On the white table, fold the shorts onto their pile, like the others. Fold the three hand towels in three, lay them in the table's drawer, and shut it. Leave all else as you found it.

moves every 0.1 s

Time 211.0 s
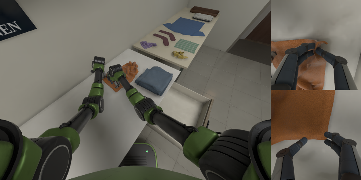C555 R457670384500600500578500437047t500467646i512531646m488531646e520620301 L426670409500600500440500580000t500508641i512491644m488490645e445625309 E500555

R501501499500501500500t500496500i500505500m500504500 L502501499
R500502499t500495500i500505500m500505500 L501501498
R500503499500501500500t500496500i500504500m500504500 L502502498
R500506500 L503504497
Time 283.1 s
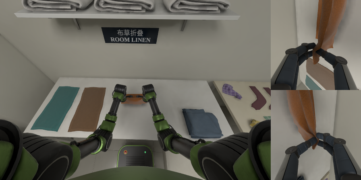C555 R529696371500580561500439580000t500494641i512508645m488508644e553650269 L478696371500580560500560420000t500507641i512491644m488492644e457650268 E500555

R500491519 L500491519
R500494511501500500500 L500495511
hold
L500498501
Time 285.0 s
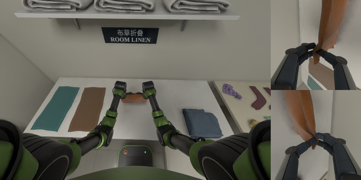C555 R529694376500579561500439579000t500494641i512508645m488508645e552649273 L478694376500579561500561421000t500507641i512491644m488492644e458649272 E500555

R500507484501499500500 L500507483
R500509477 L500509477
R500512471 L500513471502500500500
R500515466501500500500 L501515467
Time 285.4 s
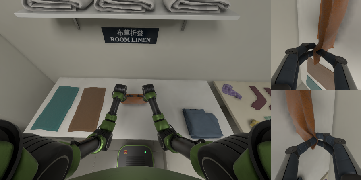C555 R529697371499578562499438578000t500494641i512508645m488508645e553650267 L478697370500578562500562422000t500507641i512491644m488492644e457651266 E500555

R500517464502500500500 L501517464502499500500
R500518464 L500518464502499500500
R500519464502500500500 L500520464502500500500
R500520465502500500500 L500521464502500500500
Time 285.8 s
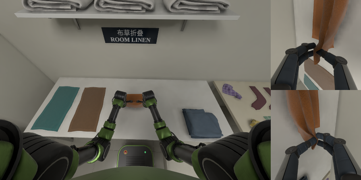C555 R529702360499577563499437577000t500494641i512508645m488508645e556653256 L478702360499577564501564423000t500507641i512491644m488492644e454653255 E500555

R500521465503500500500 L500522465502500500500
R500522465 L500521465503500500500
R500522465503500500500 L500522465
R500523465 L500522465503500500500
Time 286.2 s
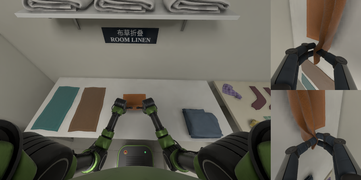C555 R529709350500576565499435576000t500494641i512508645m488508645e559654246 L478709349499575566501566425000t500507641i512491644m488492644e451654244 E500555

R501523466503500500500 L500523466
R501523466 L500523466503500500500
R501522466503500500500 L500523466
R501522465 L500522465502500500500
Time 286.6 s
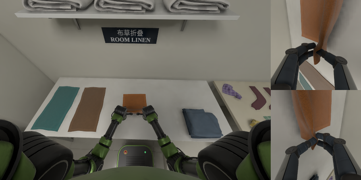C555 R529717340500574567500433574000t500494641i512508645m488508644e563654236 L478717339499574568501568426000t500507641i512491644m488492644e448654234 E500555

R500522465502499500500 L500522465502500500500
R500523465 L500522466502500500500
R500523466502500500500 L500523466
R500523466 L500523466502500500500
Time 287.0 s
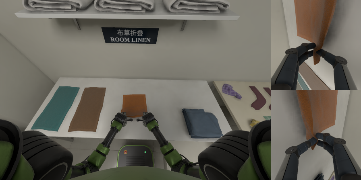C555 R529724329500573569499431573000t500494641i512508645m488508644e568653229 L478724329499572569501569428000t500507641i512491644m488492644e443653227 E500555

R501522466502500500500 L500523465
R501522465 L500522465
R501520464 L500521464502501500500
R500519463501500500500 L500519464
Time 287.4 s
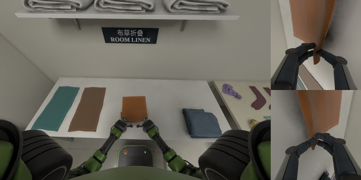C555 R529731319500571570499430571000t500494641i512508645m488508644e573652223 L478731319499571570501570429000t500507641i512491644m488492644e438651221 E500555

R500517463 L499517463
R500515463 L499515463
R501513465 L500513465
R501511468 L500511468
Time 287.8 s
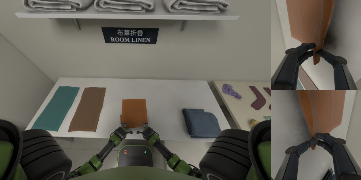C555 R529736308500571571499429571000t500494641i512508645m488508644e580650220 L478736308499570571500571430000t500507641i512491644m488492644e432649217 E500555

R501508473 L500508474
R500505480 L500505480
R500503487 L500503487
hold
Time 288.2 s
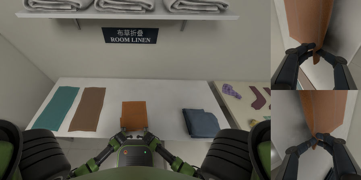C555 R529738301500571571499429571000t500494641i512508645m488508644e585648219 L478738300499570571500571430000t500507641i512491644m488492644e427648216 E500555

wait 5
L500500500
hold
hold
hold
hold
Rt500516491i500484492m500485493 L500499500t500481490i500517492m500516493
Rt500513494i500487494m500488495 Lt500482491m500515493
R499500499t500511495i500489495m500489495 Lt500485492i500515493m500514494
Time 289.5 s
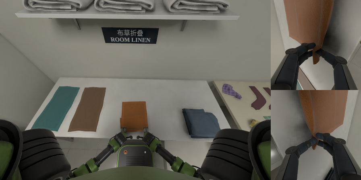C555 R529738300500571571499429571000t500494641i512508645m488508645e585648219 L478738300499570571500571430000t500507641i512491645m488492644e427648216 E500555

R499500499501500500500t500503499i500495498m500496498 L500499499500499500500t500494498i500507497m500506498
Rt500492503i500505501m500505501 Lt500507503i500496501m500495502
Rt500488504i500509501m500508502 L500499499t500511504i500492502m500492502
R500499499t500487504i500509501m500509502 L500499499t500512504i500492502m500491502
